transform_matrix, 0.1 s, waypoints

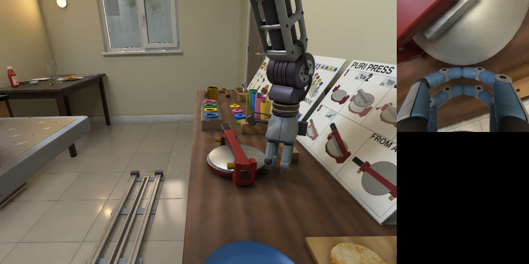R 703 347 17, -1 0 -100, 45 89 0, 0, tips 19 -7 131, 18 6 131, -18 6 131, -18 -6 131. Base. Camera 508 -172 331, -2 93 -37, 100 1 -3
matrix: -0.892 0.453 -0.005 0.703 0.453 0.892 -0.001 0.347 0.004 -0.003 -1.000 0.017; gripper: 0.000; thumb: 0.019 -0.007 0.131; index: 0.018 0.006 0.131; middle: -0.018 0.006 0.131; ring: -0.018 -0.006 0.131
base: 0.000 0.000 0.000

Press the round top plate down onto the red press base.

matrix: -0.892 0.452 -0.003 0.702 0.452 0.892 0.000 0.348 0.003 -0.001 -1.000 0.016; gripper: 0.001; thumb: 0.019 -0.005 0.130; index: 0.018 0.002 0.129; middle: -0.018 0.002 0.129; ring: -0.018 -0.002 0.129
